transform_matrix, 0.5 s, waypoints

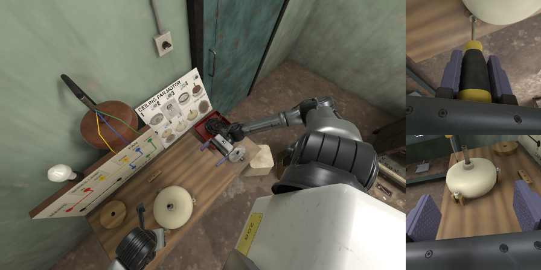R 278 -254 1002, 26 96 -9, 97 -26 0, 92. L 289 119 1025, 0 0 -100, -74 -67 0, 29. Base. Camera 193 -52 1674, 23 -37 -90, -85 -53 0
right matrix: 0.024 0.965 0.261 0.278 0.087 -0.262 0.961 -0.254 0.996 0.000 -0.090 1.002; gripper: 0.092
left matrix: 0.673 -0.740 0.003 0.289 -0.740 -0.673 0.001 0.119 0.001 -0.003 -1.000 1.025; gripper: 0.029
base: 0.000 0.000 0.000

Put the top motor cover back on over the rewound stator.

right matrix: 0.024 0.965 0.261 0.277 0.087 -0.262 0.961 -0.254 0.996 -0.001 -0.090 1.002
left matrix: 0.945 0.327 0.000 0.288 0.327 -0.945 0.001 0.118 0.000 0.000 -1.000 1.025; gripper: 0.000
